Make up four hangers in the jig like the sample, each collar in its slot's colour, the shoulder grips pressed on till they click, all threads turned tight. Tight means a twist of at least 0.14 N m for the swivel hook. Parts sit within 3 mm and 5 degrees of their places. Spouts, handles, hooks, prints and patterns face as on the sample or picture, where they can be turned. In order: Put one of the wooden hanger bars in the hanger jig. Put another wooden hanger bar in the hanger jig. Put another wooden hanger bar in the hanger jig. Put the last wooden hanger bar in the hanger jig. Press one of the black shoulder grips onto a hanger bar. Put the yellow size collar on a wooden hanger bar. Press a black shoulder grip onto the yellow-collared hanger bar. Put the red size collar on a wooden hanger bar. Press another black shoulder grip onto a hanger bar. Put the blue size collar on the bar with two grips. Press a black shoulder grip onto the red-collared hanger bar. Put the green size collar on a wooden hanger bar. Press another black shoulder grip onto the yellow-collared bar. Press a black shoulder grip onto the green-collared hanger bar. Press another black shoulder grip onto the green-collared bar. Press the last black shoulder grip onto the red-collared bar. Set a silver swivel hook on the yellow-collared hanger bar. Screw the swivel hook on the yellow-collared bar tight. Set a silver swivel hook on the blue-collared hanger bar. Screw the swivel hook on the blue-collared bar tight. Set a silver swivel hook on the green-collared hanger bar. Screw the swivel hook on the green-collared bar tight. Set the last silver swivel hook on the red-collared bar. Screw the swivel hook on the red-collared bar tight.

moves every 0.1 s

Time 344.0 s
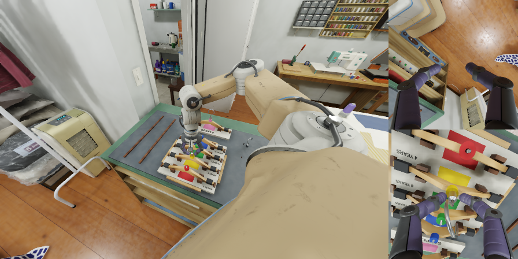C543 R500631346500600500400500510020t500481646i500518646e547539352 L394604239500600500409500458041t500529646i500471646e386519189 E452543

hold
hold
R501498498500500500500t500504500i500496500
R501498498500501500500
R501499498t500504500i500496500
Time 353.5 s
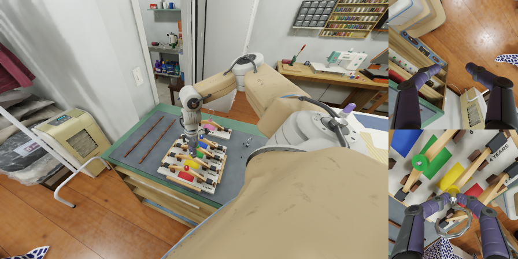C543 R500632346500600500546500411006t500488645i500511646e546535352 L394604240500600500409500458041t500529646i500471646e386518190 E452543

R499499499500442500500
R499499499501443500500
R499498499501443500500e496494500
R499498499500443501500
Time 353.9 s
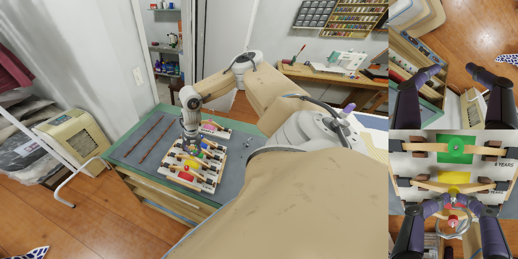C543 R500631346500600500596500472006t500488645i500511646e545534352 L394604240500600500409500458041t500529646i500471646e386518190 E452543

R499498498500443500500
R499499498500442500500
R499499498500443500500
R500498499500442501500
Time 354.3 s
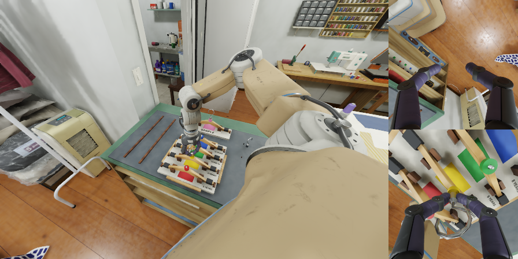C543 R500632346501600500585499552006t500488645i500511646e544532352 L394604239500600500409500458041t500529646i500471646e386518189 E452543

R500498499500442501500e501503500
R500498498500444500500
R500498498500449500500
R500498498500456500500
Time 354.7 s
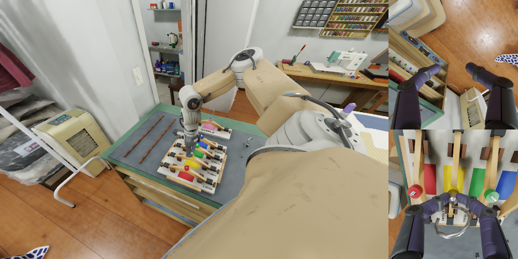C543 R500631346500600500526500597006t500488645i500510646e544532352 L394604239500600500409500458041t500529646i500471646e387518189 E452543

R500498498500473500500
hold
hold
R501499499
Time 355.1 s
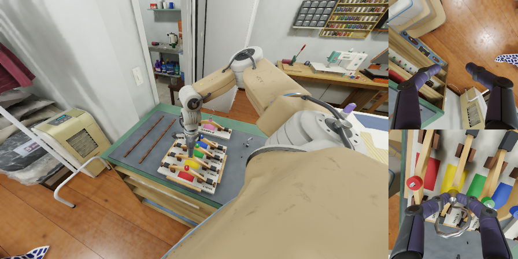C543 R500631346500600500510500600006t500488645i500510646e544531352 L394604239500600500409500458041t500529646i500471646e387518189 E452543

Rt500524487i500465478
Rt500509496i500486494
R500497498t500499500i500501500
Rt500497500i500503500
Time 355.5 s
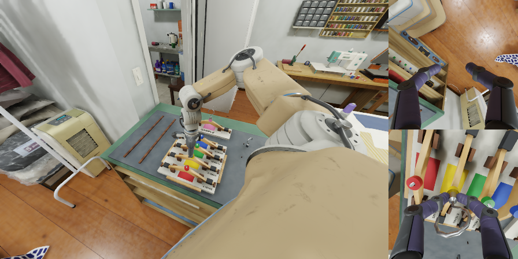C543 R500631346500600500510500599010t500486646i500512646e544532352 L394604239500600500409500458041t500529646i500471646e387518189 E452543

R500498499500499500500t500496500i500504500
hold
Ri500503500
hold
Rt500499500i500502500
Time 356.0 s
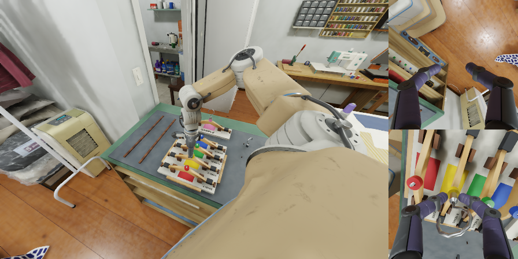C543 R500631346500600500509500600018t500483645i500517646e544531352 L394604239500600500409500458041t500529646i500471646e387518189 E452543

Ri500502500
R501498499500503500500
R501498499500517500500t500499500
R501498498500534500500
R501498498500548500500
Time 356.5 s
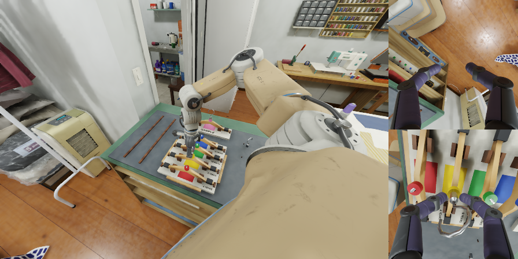C543 R500631346500600500533500594020t500481645i500518646e545532352 L394604239500600500409500458041t500529646i500471646e387518189 E452543

R500498499500553501500
R500499499500557500500
R501499499500558500500
R501499499500558500500
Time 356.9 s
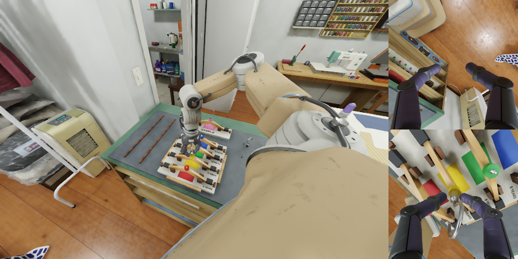C543 R500631346500600500590500544020t500481645i500518646e546535352 L394604239500600500409500458041t500529646i500471646e387518189 E452543

R501498499500558500500
R500498498500557500500e497502500 Le500501502
R500498498500557500500
R500499499500557500500
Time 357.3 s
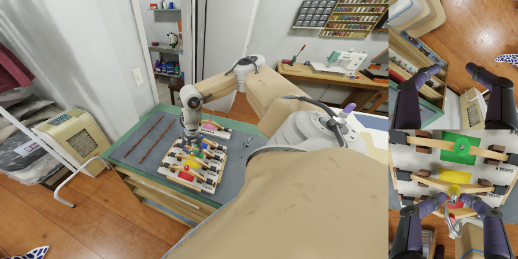C543 R500631346499600500593500464020t500481645i500518646e547537352 L394604239500600500409500458041t500529646i500471646e386518189 E452543

R501499499500557499500
R501499499500558499500
R501498498500558500500
R500498498500558500500e499502500
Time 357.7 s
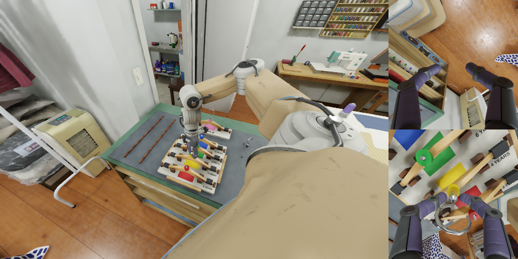C543 R500631346500600500538500408020t500481645i500518646e548539352 L394604239500600500409500458041t500529646i500471646e387518189 E452543

R500498499500559500500
R500499499500558500500e496497500 Le500502502
R501499499500558500500
R501498499500557500500
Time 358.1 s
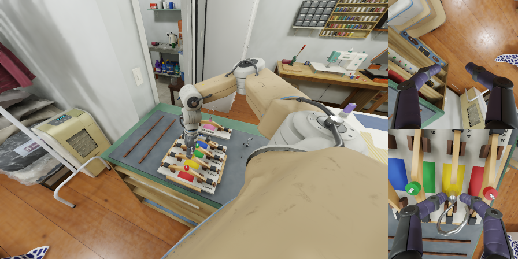C543 R500631346500600500458500409020t500481645i500518646e548538352 L394604239500600500409500458041t500529646i500471646e386519189 E452543

R501499499500558500500e498502500 Le500501502
R500499499500557500500
R500498498500556500500e496496500 Le500502502
R501498498500553500500
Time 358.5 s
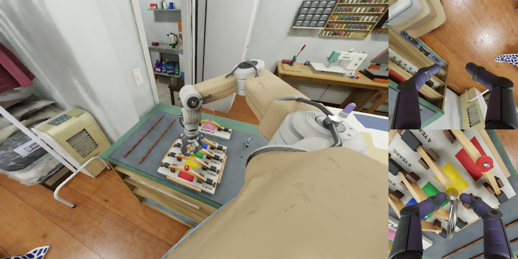C543 R500631346500600500405500469020t500481645i500518646e548539352 L394604239500600500409500458041t500529646i500471646e386519189 E452543

R501498499500543500500
R501499499500526500500
R500499499500510500500
hold
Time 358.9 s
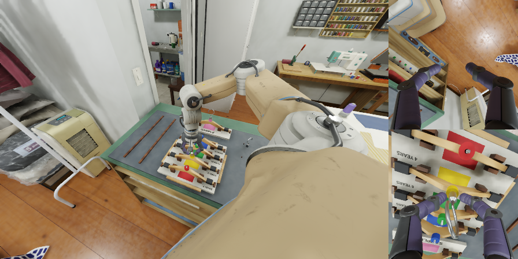C543 R500631346500600500400500510020t500481645i500518646e548539352 L394604239500600500409500458041t500529646i500471646e386519189 E452543

hold
R501498499500503500500t500504500i500496500
R501498499500505500500
R501498499500504500500i500496500
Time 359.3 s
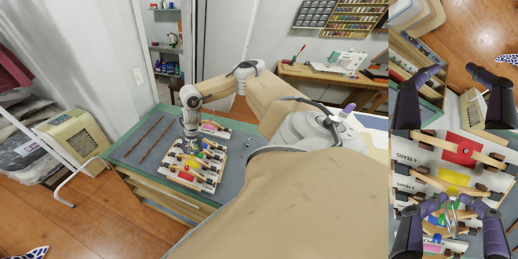C543 R500631346500600500401500513015t500484646i500516646e548539352 L394604239500600500409500458041t500529646i500471646e386519189 E452543

Rt500504500i500496500
R500499499t500499500i500496500
R500500499i500496500
Rt500506498i500492497
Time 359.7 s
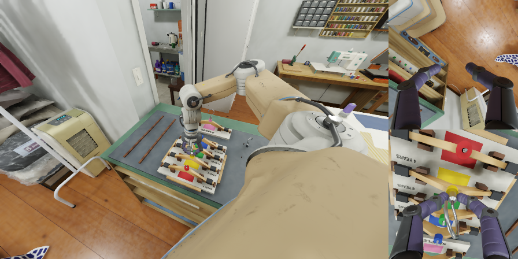C543 R500631346500600500401500515012t500484646i500512647e548539352 L394604239500600500409500458041t500529646i500471646e386519189 E452543

R501499499501498500500t500520491i500475486
R501499499501484500500t500530484i500461473
R501499499500468500500t500532481i500458468e496495501
R500498498500455500500i500458468
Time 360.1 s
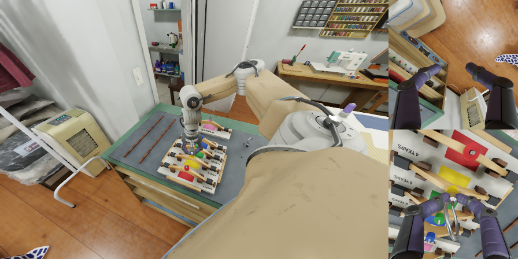C543 R500631346500600500400500492006t500488645i500510645e548539352 L394604239500600500409500458041t500529646i500471646e386519189 E452543

R500498499500449500500
R500498499500445500500
R500498499500444500500
R500498499500444500500e494493499
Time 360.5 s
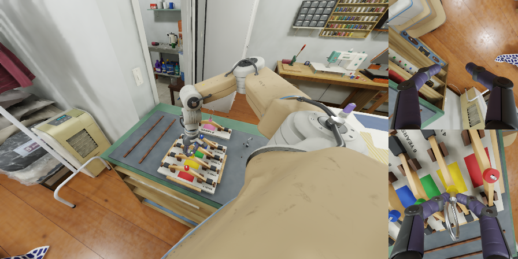C543 R500631346500600500433500426006t500488645i500510645e547538352 L394604239500600500409500458041t500529646i500471646e386519189 E452543

R499498499500445500500
R499498499501445500500
R499499499501445500500
R499499499500445500500
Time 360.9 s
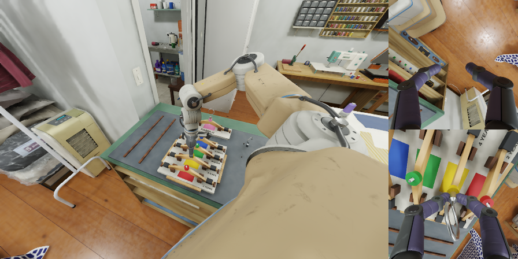C543 R500631346500600500504500400006t500488645i500510645e546535352 L394603240500600500409500458041t500529646i500471646e386519189 E452543

R499498499500444500500e496494500
R499498499500444500500
R499499499500444500500
R499499499500444500500
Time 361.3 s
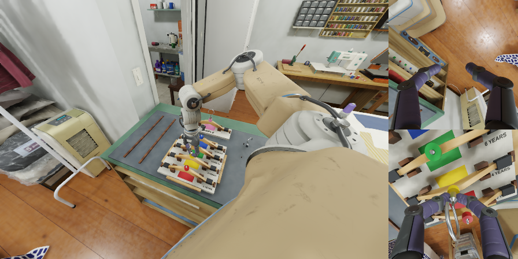C543 R500631346501600500574499433006t500488645i500511645e545533352 L394604240500600500409500458041t500529646i500471646e386519190 E452543

R499498499500444501500
R499498498500445501500
R499499498500445501500
R499499498500445500500
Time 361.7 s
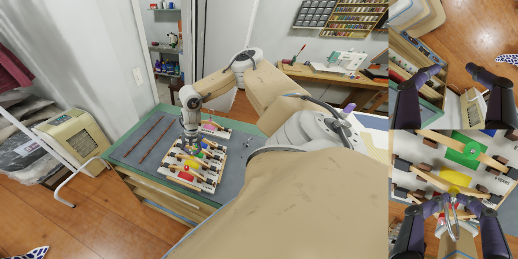C543 R500631346500600500600500505006t500488645i500511645e544532352 L394604240500600500409500458041t500529646i500471646e386519189 E452543

R499498499500444500500
R499498499500445501500e500505500
R500498499500446501500
R500499499500450501500
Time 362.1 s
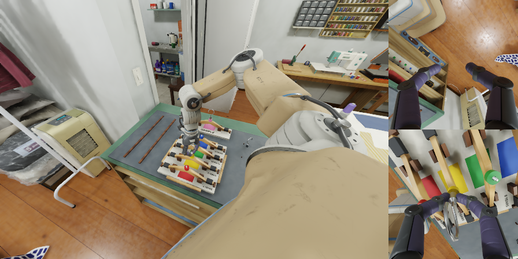C543 R500631346500600500568500574006t500488645i500510645e545533352 L394604239500600500409500458041t500529646i500471646e386519189 E452543

R500498498500457500500
R500497498500475500500
R500496499500493500500
R500496499500514500500
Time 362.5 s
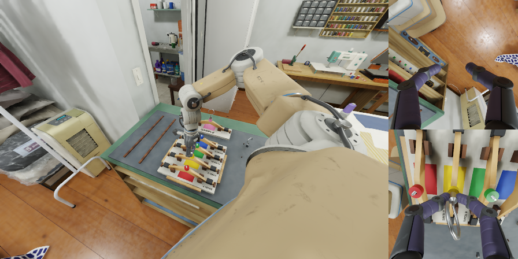C543 R500630346500600500534500594006t500488645i500510645e545532352 L394604239500600500409500458041t500529646i500471646e386519189 E452543

R500497499500530500500
R501498499501541500500
R501499499501547500500
R500499499500550500500e498503500
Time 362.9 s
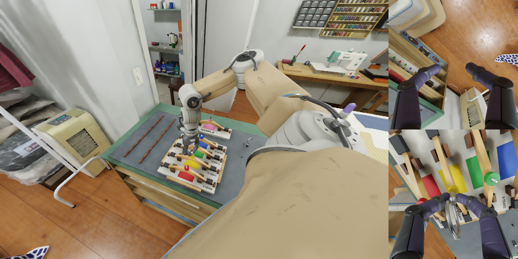C543 R500630346500600500577499564006t500488645i500510645e545533352 L394604239500600500409500458041t500529646i500471646e386519189 E452543

R500498499500550501500
R500498499500550500500
R500498499500551500500
R500498499500551500500e498499500
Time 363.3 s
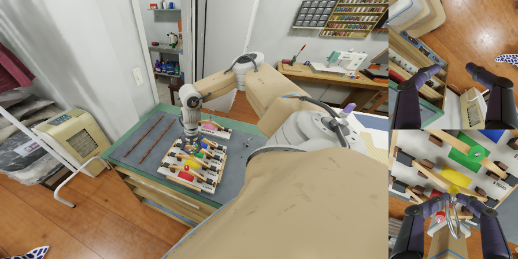C543 R500630346500600500600500498006t500488645i500510645e546535352 L394604239500600500409500458041t500529646i500471646e386519189 E452543

R500498499501551500500
R500498499501550500500
R500499498500551500500
R501499499500547500500
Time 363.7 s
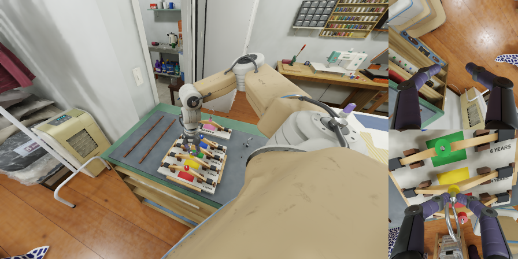C543 R500630346500600500573500432006t500488645i500510645e546536352 L394604239500600500409500458041t500529646i500471646e386519189 E452543

R501499499500539500500
R500498499500523500500
R500498499500509500500
hold
